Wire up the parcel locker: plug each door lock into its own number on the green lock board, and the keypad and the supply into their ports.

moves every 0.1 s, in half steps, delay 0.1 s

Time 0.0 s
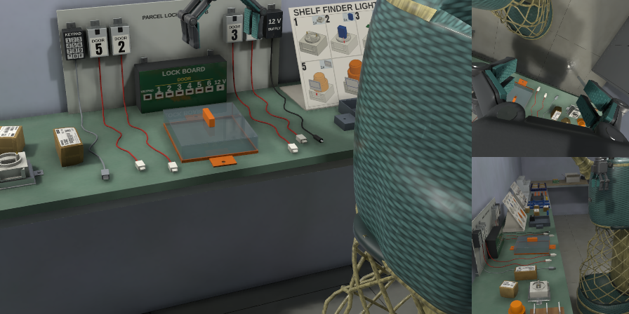C528 R491591542500600500411500454112e574504623

hold
B500500506
B500500521
R499500498 B500500539
B500500551
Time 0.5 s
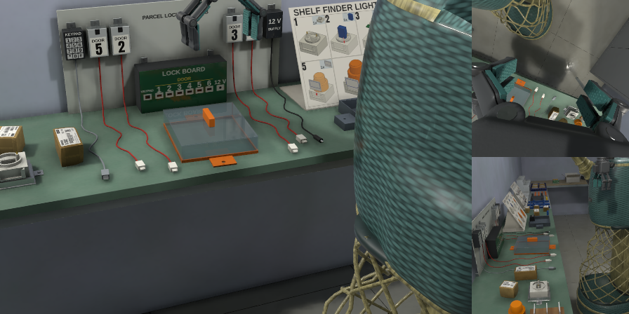C528 R490591537500600500413500450112e572504623

R498500497 B500500553
R500500497 B500500546
B500500531
hold
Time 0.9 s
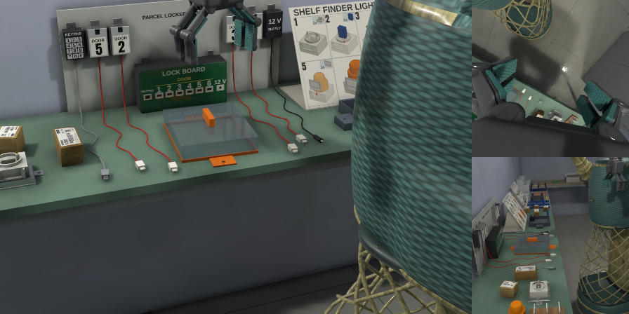C528 R489591521500600500422500438112e556504617

R501500504
hold
hold
hold
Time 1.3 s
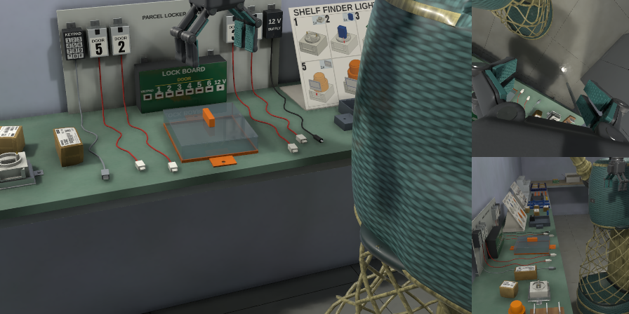C528 R489591520500600500422500437112e554504616

hold
hold
R506504515
R512512533500502500500
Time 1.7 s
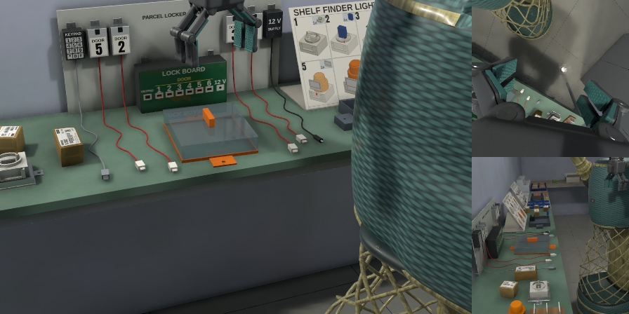C528 R489591520500600500422500437112e555504616

R523522562500514500500
R534532589500528500496e555490556
R539536605500556500500e578474550
R542538610500582500493e592462535
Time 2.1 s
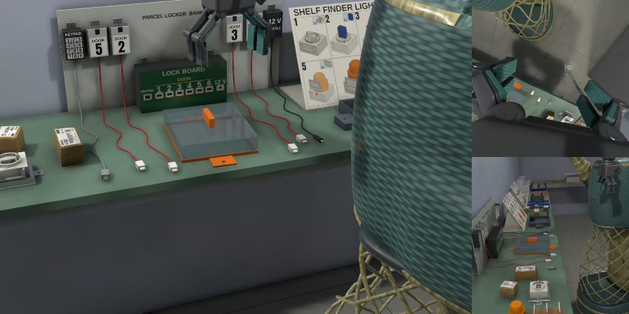C528 R496598539500600499410500457108e567501628

R541538608500596500500e594454518
R540538607500602500500e591452504
R540538607502604499500e587454491
R540538607502604499496e580458482
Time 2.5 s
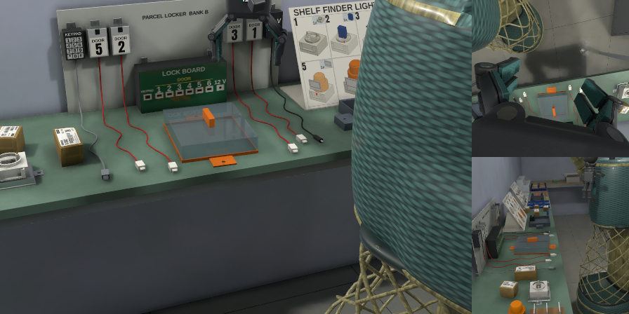C528 R505607563500600499405500532105e587492630

R539536605502604499500e573460475
R539536605502602499500e565462468
R537536604503600500500e554466462
R536536602503600500495e543482489
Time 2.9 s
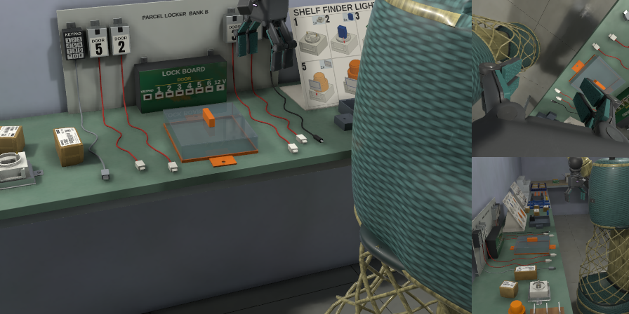C528 R513614584500600499448501585101e599486627

R538538601502598499500e535496512
R536540602502598499500e527500513
R534544599502598499500
R533548594503598500496e504496495
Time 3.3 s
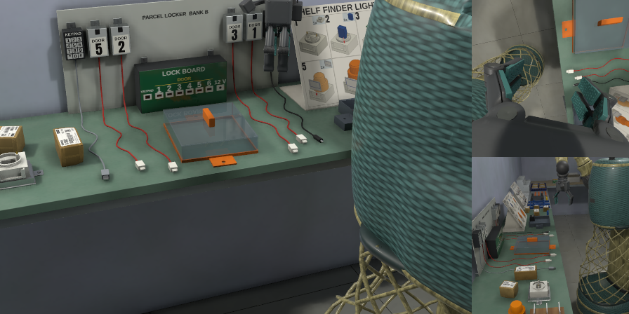C528 R521623606500600499521501598096e607484628

R534554592502598499500
R532562593502598499500
R530574587502588499500e461514511
R525586576502572499495e462538554
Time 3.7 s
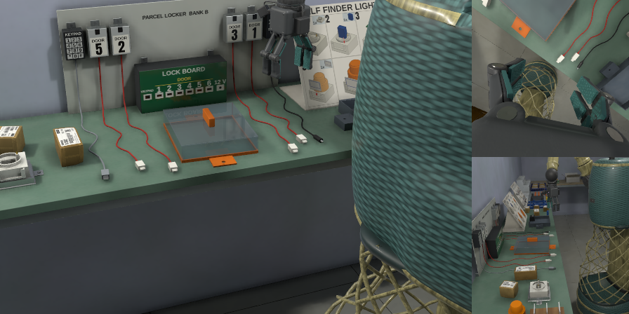C528 R529636627499600499582501557092e606484627

R520592559502546499500e448542547
R512586538503522500500e434534521
R503564515e436526504
R497542500e450516496
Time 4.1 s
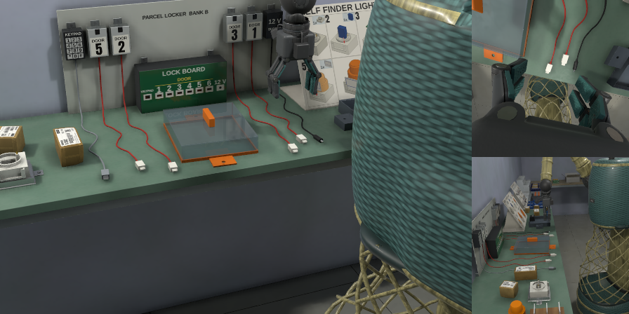C528 R533655638499600499596501530087e596492637

R499524498502498499500e469510495
R500510500502500499497e487504495
Re496500498
hold
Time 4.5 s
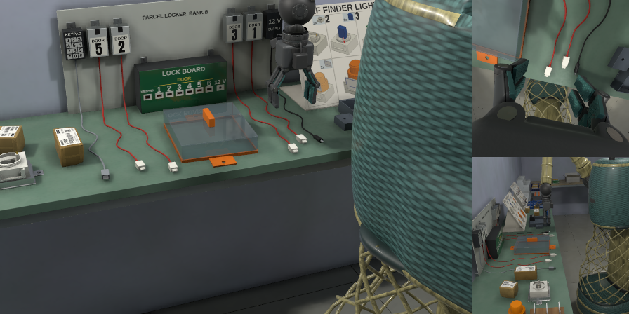C528 R533659638500600500595500530084e590495637

hold
R500500500
hold
hold
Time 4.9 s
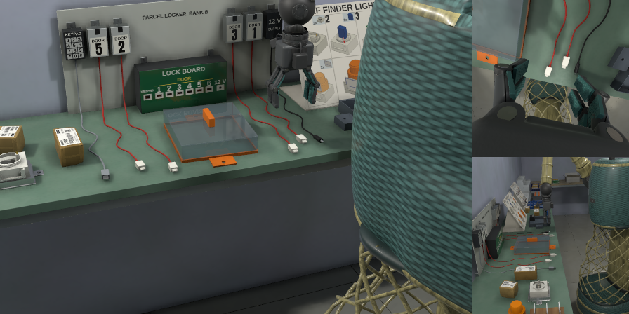C528 R533659638500600500595500530084e589494636

R499502498500500500460
R499516498500500500460
R499534498500502500460
R496556498500504500472
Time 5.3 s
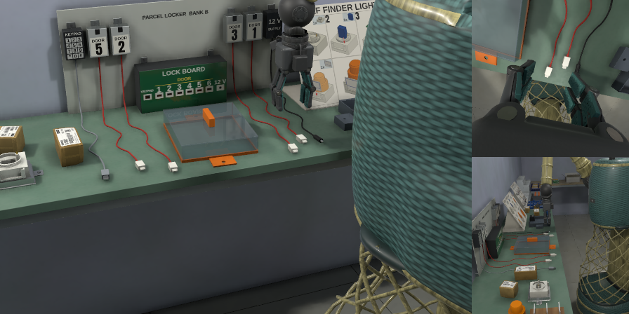C528 R533661638500600500595500530051e588495636

R495568496500504500500
R498556497
R499534498500502500500
R502514499
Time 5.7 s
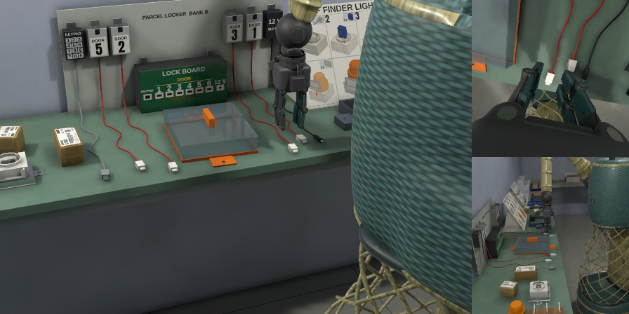C528 R532674637500600500596500528036e574502636

hold
hold
hold
hold
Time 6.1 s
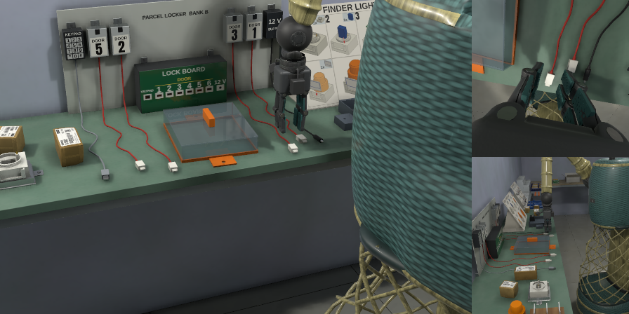C528 R533675637500600500596500527036e572503636

R501512502500500500489
R502526503
R502538503
R503544500
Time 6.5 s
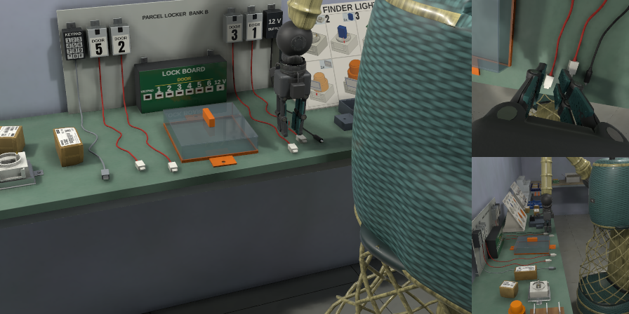C528 R533680638500600500596500527025e567507636

R502542499
R500532500
R500522500
R500512500
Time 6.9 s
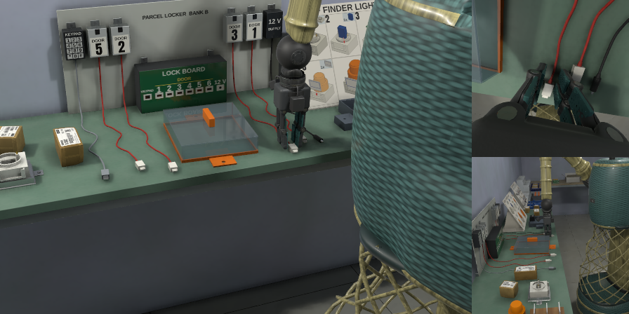C528 R533687638500600500596500527025e560511636

hold
hold
hold
R502502499
R502504499
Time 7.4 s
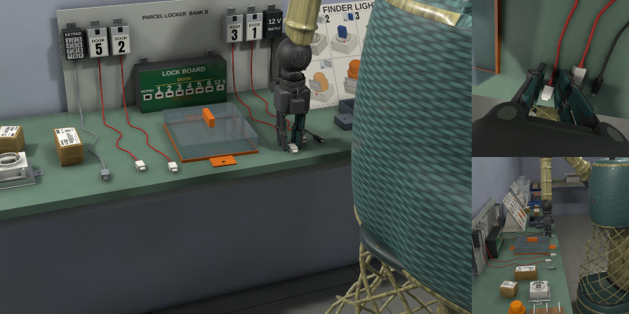C528 R533688638500600500596500527025e559512635

R500506500
R500500500
hold
hold
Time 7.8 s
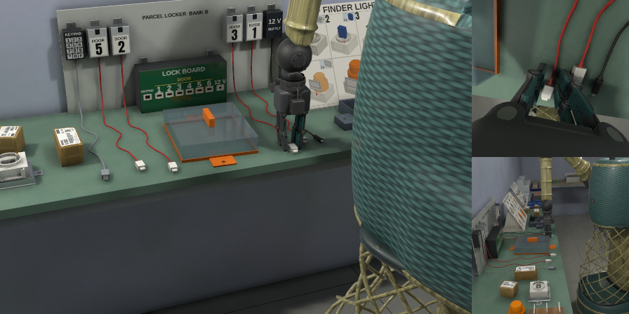C528 R533688638500600500596500527025e558513635

hold
hold
hold
R499500498500500500475
hold
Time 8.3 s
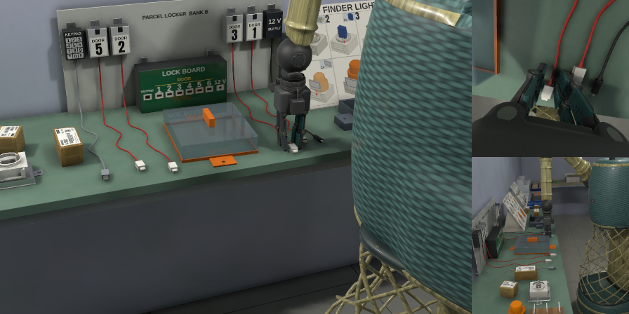C528 R533688638500600500596500527025e558513635

R500500500
hold
hold
hold
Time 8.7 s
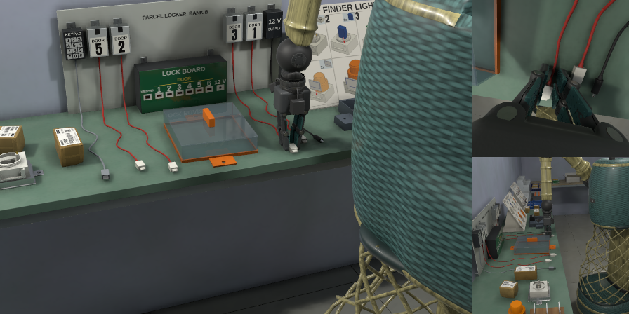C528 R533688638500600500596500527017e558513635

R499492498
R497478500
R494452505500498500500
R489420508500496500500
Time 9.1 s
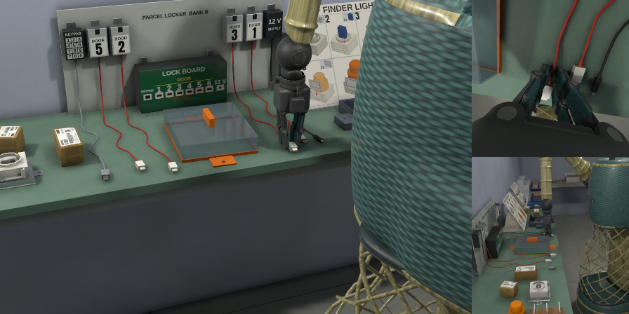C528 R533685637500600500596500527017e564509636

R481406514500478500500
R466408522500446500500e620478561
R451426531500420500500e607510581
R441450535500408500500e581538589
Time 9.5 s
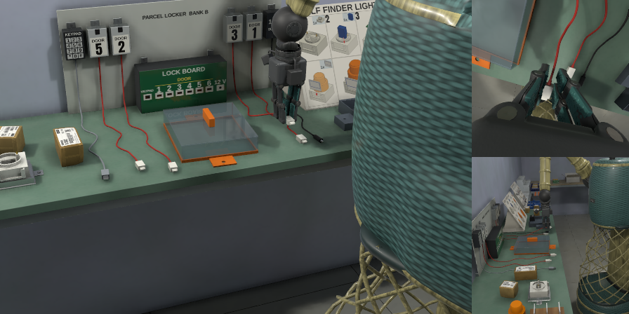C528 R528668640500600501589500546017e583502643

R436470538498402501500e554558589
R432484539500400500500
R430494540500400500500
R430498540501400502500
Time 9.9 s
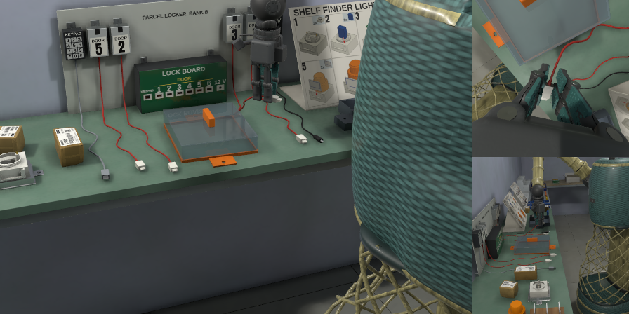C528 R515660649500600500536500593017e596513662

R433500541500400503500e497572551
R435500539501402502500
R432500536501404502500
R432500536501406502500
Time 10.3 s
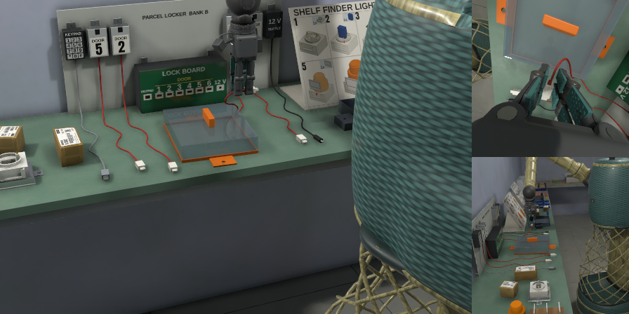C528 R500659658500600500462500593017e596530674

R436500538501406502500
R438500537501408502500e475554520
R438500534501408502500
R437500535501408502500
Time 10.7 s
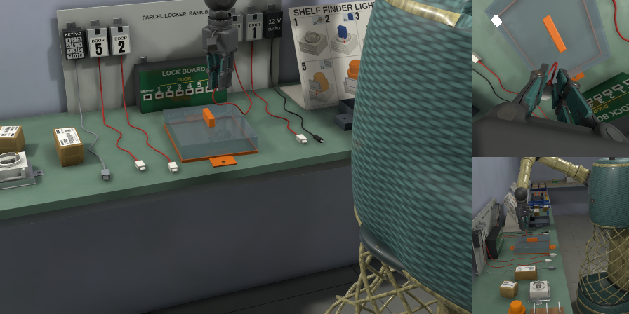C528 R486659666500600499411500545017e591544681

R436504538501410502500
R432520546503422500500
R429536551503438500500
R441550548501464502500
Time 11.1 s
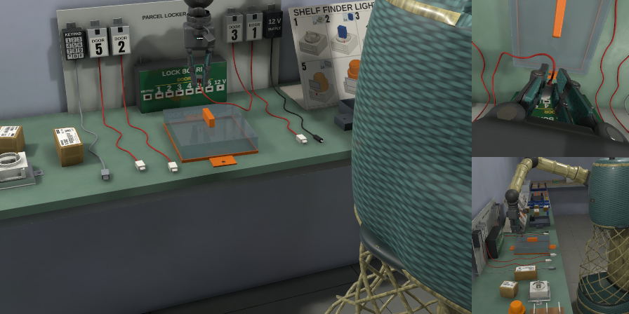C528 R472661675500600499402500481017e583557683

R462556537501486502500
R483546524
R492530513
hold
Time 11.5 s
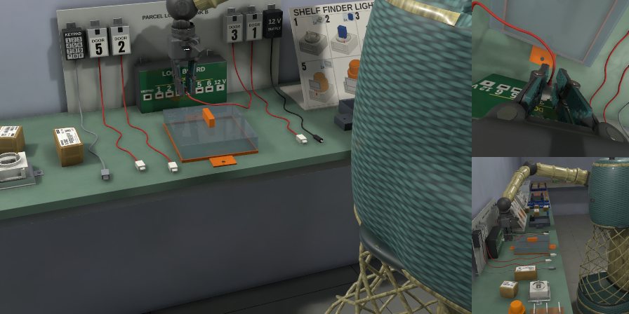C528 R463672684500600499406500465017e575569683

R500504500
R500500500
hold
hold
R500508500
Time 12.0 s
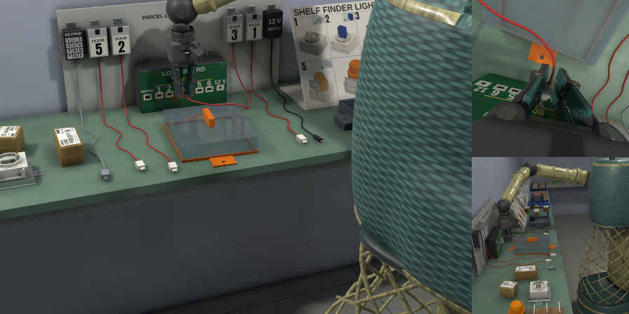C528 R463674685500600500406500465017e574570683

R502518503
R502522503
R502516503e496500498
R499508506e496500498
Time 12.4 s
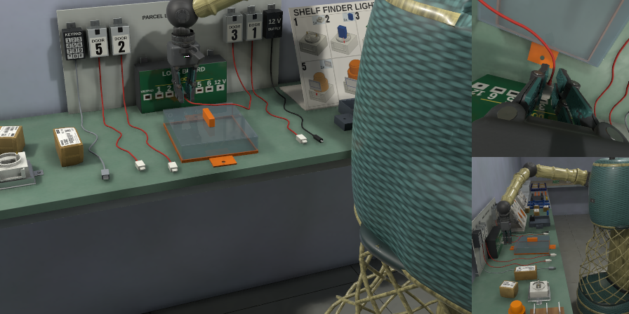C528 R463678685500600500406500465017e573571683

R497502507
R497502507
R497500510
R494498512
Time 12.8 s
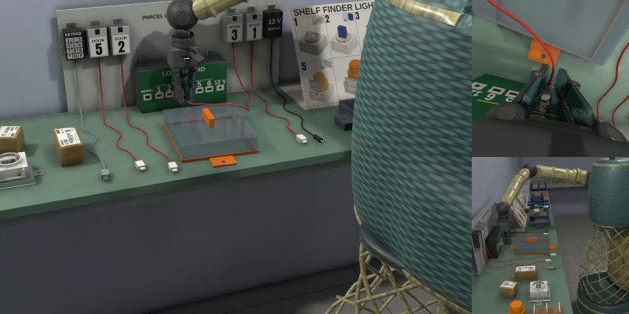C528 R463679687500600500406500465017e573572683

R493498515
R493498517
R492500520
R491500526
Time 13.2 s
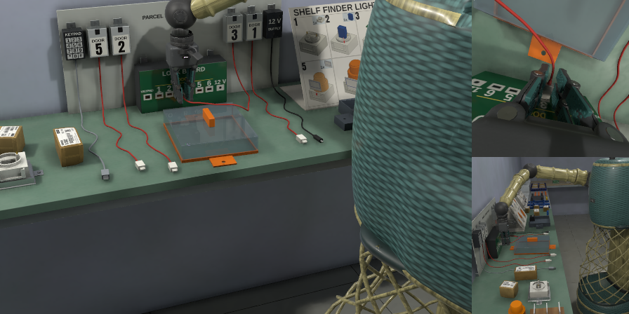C528 R462678688501600499406500465017e572574683

R489500530
R490500524
hold
R495500513
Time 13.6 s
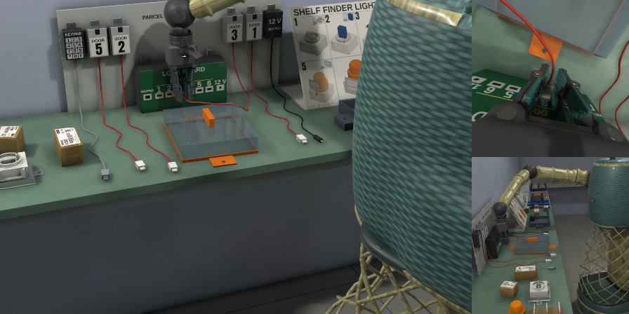C528 R461678689501600498406500465017e571575683

R500500503
R501500502
hold
R500498503
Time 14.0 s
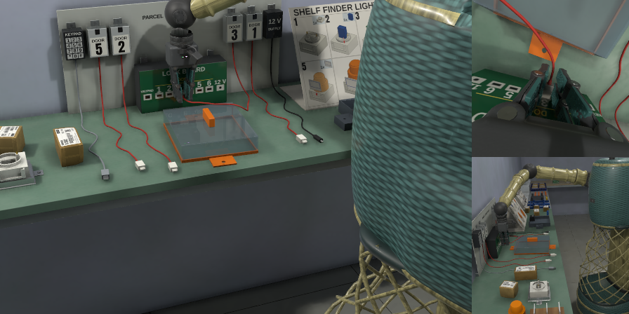C528 R461678689500600499406500465017e572574683

hold
R500500500500500500500
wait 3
R500500500500500500510
R500500500500500500503
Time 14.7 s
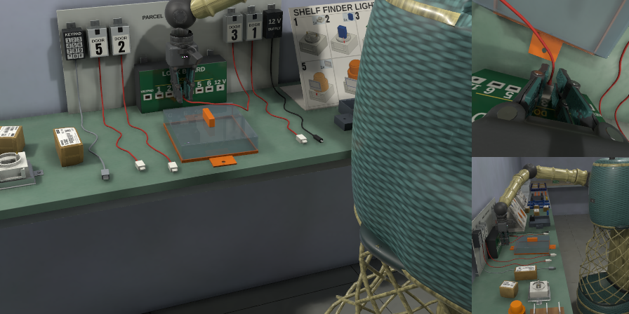C528 R461678689500600499406500465017e572574683

hold
R502488499
R500472497503500500500
R501444484503504500500
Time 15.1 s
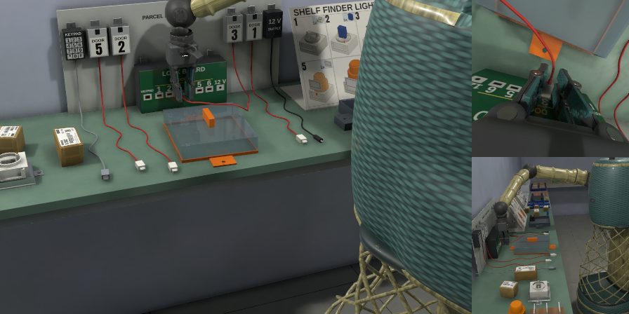C528 R462676689500600500406500465020e573572683

R502420469500510500516
R501424450500534500500
R500446431500566500500
R497472424497586500500e479430464
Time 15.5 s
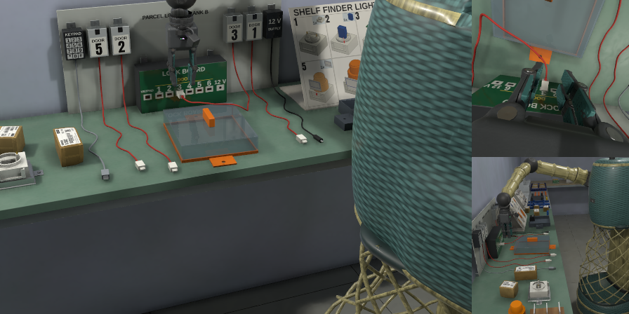C528 R462662681499600501401500484036e575563681

R496488426497592500500e472432458
R496496429499592498500e470444458
R497500431499592498500e468452459
R497500431500594500500e469452456
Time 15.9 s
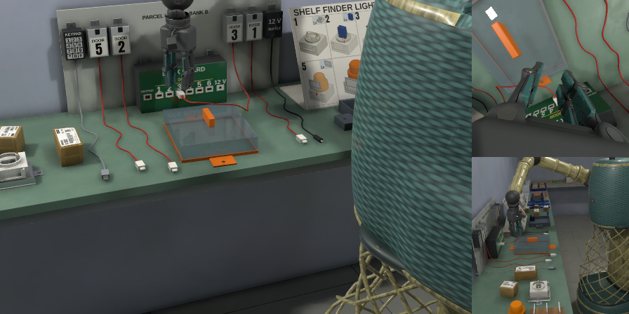C528 R461660665500600500414500551036e570549673

R496500429500594500500e467450450
R498500428497596500500e465448444
R498500428497598500500
R498500428500598500500
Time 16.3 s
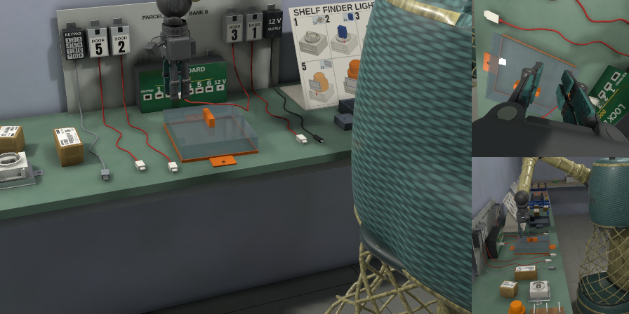C528 R460660648500600500478500598036e560535658

R495500425500598500500e457448420
R497500424499600498500e456448411
R497502424499602498500e456450404
R497506424500602500500e455456399
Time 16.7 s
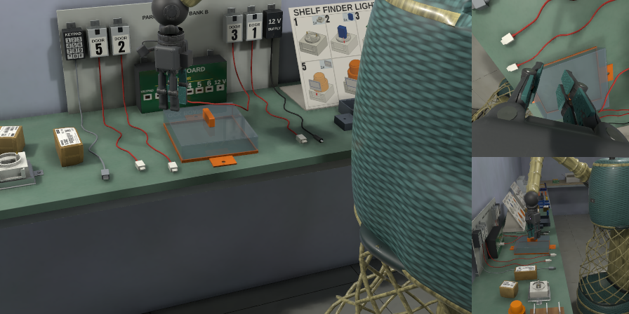C528 R459660633500600500543500590036e553526644

R496516422500600500500e453466393
R496528422500594500500
R497542434500564500500e458506442
R498550450500532500500e471526491
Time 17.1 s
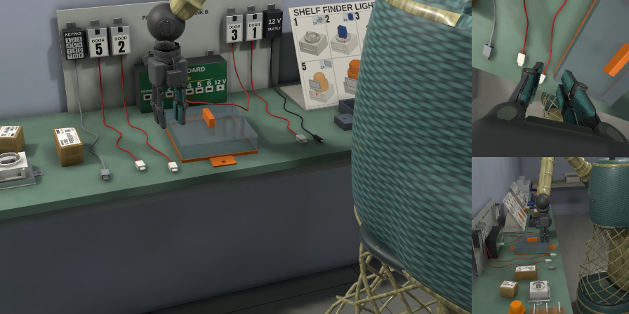C528 R458666614500600501593500536036e540519619

R501544470e481530511
R501530484498502501500e491522514
R500512493
hold
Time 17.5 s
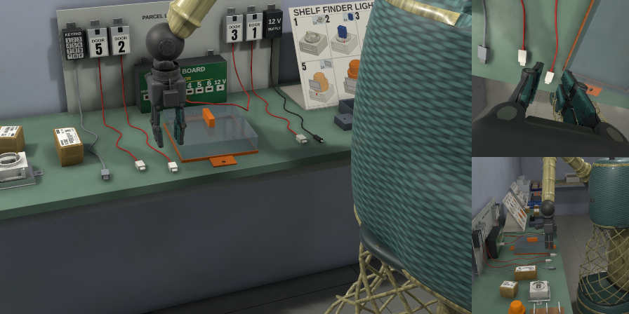C528 R458673610500600500595500531036e537524621

R500500500
hold
R500502500500500500489
R501514502e498516518
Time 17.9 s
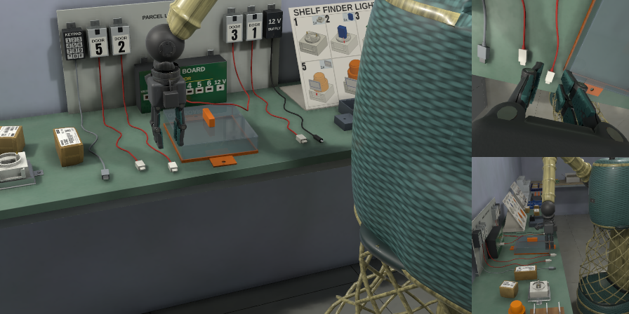C528 R458673610500600500595500532036e537524621

R502530503e496532535
R502546506e493546545
R501554504500498500500e491556549
R501550502e493554545
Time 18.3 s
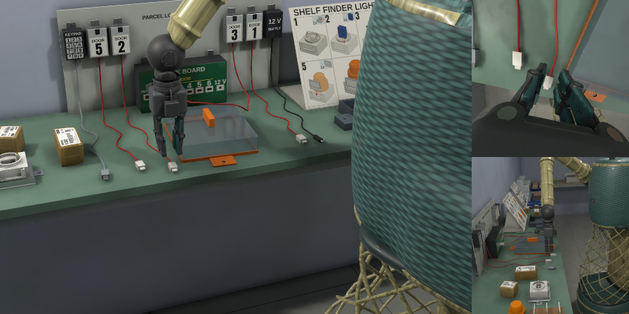C528 R458681611500600500595500532025e536530628

R501538502e496544535
R500526500e499530526
R499514498e498522518
R500506500
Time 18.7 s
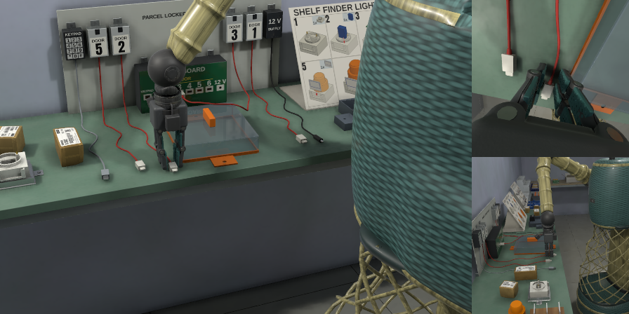C528 R458688611500600500595500532025e535540636

hold
hold
R500502500500500500475
hold
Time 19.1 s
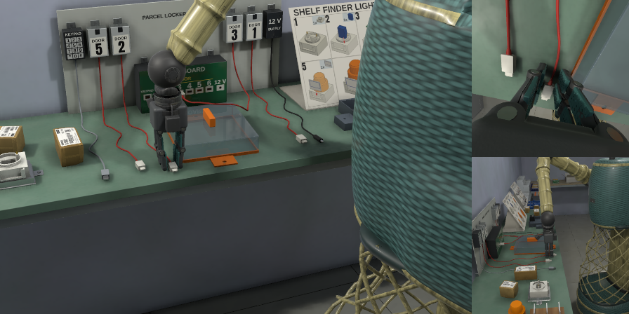C528 R458689611500600500595500532025e535542637

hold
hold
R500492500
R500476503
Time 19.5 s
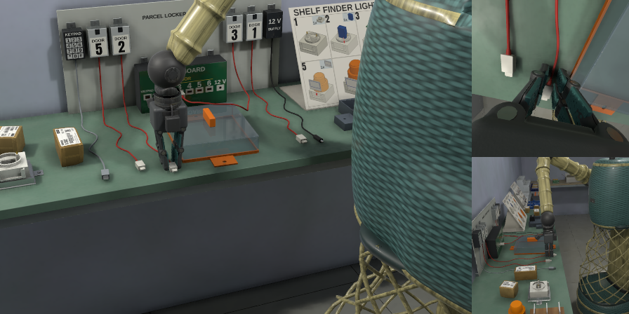C528 R458689611500600500595500532017e535542637

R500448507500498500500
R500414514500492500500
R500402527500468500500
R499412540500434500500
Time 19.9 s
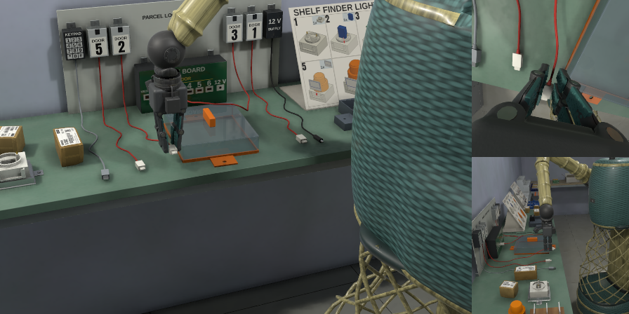C528 R458675614499600500593500538018e541535639

R499436550499410498500e556512571
R499458557499404498500
R499470560500404500500
R498482563500404500500
